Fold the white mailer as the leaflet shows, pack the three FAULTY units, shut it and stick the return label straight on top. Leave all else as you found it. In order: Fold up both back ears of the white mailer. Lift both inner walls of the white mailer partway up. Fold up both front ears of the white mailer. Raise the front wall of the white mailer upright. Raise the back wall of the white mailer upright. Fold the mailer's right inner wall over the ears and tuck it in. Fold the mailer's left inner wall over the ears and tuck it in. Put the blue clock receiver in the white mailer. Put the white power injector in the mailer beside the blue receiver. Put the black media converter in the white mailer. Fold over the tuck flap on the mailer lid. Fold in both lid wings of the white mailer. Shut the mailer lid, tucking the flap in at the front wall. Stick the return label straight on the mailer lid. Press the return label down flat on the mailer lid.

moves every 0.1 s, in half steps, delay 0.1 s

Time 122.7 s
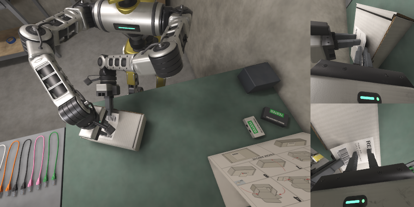C566 R438639284500600499479499402028e397576343 L440636299497550413510586549014e502579319

hold
L498496501
L503500515
L506500527
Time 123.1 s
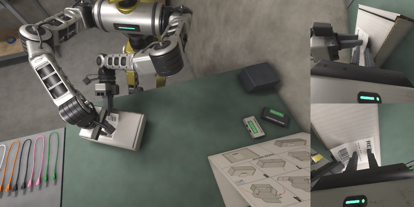C566 R438640284500600499479499402028e397575343 L440634299497550413510586549015e503578320

L509502535e485484510
R499506498 L515500533e489472512
R500490500 L546490515507502500500e543464503
R499470503 L580480495517506501504e608466494
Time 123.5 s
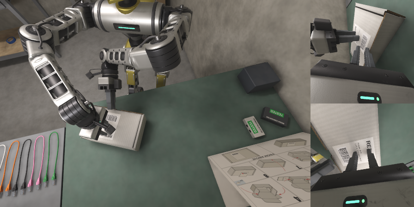C566 R438639284500600499479499402028e397576343 L443634306496550414511586550015e500575321

R503458512 L601476487523508502500e648472496
R505462526 L603474490523508502504
R506480539 L601476489523508502500
R509498547 L599476488523508502504
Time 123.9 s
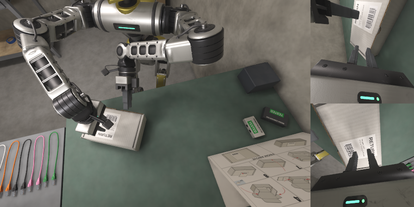C566 R438632288500600500479500402028e396571345 L464629304491563423513578562023e528569321

R509520539 L601474489523506502500
R505538523 L594476491520506501504
R501542509 L559486492513504501500
R499536503
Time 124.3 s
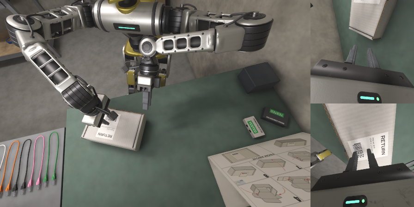C566 R440637294500600500479500402028e392569347 L484624302486574434515568572031e561573333

R498522501
R497502499
R491468504503498501500 L502500499
R479432509502492499500
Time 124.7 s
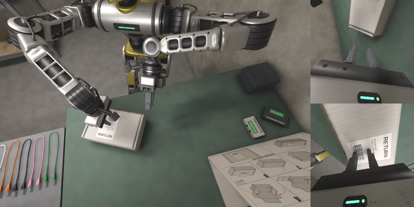C566 R440639295500600500479500402028e391571346 L485624301486574435516567573031e564574335

R455430522500480500500
R428458535500470500507
R414478540500466500500e422484549
R410484542500464500506
